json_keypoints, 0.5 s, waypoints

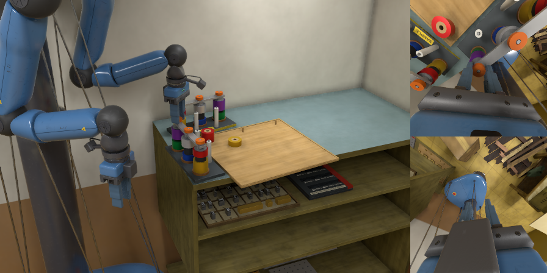R 240 -239 123, 0 0 -100, -15 -99 0, 30. L 261 243 137, 0 0 -100, -23 -97 0, 29. Base. Camera 670 -1160 808, -19 87 -46, 98 21 -1
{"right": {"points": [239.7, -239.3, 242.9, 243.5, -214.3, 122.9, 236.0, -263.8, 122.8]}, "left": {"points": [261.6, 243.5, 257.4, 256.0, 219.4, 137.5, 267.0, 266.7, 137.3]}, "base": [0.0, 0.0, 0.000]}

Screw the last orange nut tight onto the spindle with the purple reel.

{"right": {"points": [239.5, -238.9, 242.6, 243.3, -213.9, 122.6, 235.7, -263.5, 122.6]}, "left": {"points": [261.8, 243.1, 257.5, 242.7, 240.0, 137.6, 280.0, 246.0, 137.4]}, "base": [-0.1, 0.5, 0.001]}
